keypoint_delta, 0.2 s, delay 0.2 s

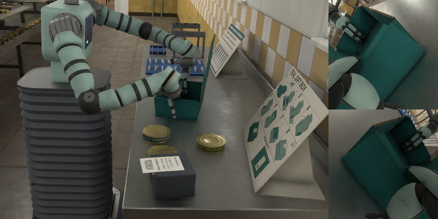R 65 583 1353, 17 98 -5, 20 2 98, 39, tips 13 13 104, 17 65 105, 3 65 105. L 119 582 1625, 17 99 -2, 18 -1 98, 40, tips 12 -13 105, 18 -65 105, 3 -66 106. Base. Camera 610, 1 39 92, 100 -3 0

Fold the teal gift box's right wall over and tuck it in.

R500504495503500517497499487t500500500i500491498m500494498 L502503505497501483502500513t500500500i500509498m500507498 B500500500
